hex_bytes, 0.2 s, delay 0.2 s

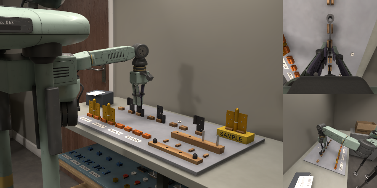R -6 338 1425, 0 100 0, 73 0 68, 14. Base. Camera 425, 0 21 98, 100 -2 0

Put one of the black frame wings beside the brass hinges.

800800800800800800FFF800800800
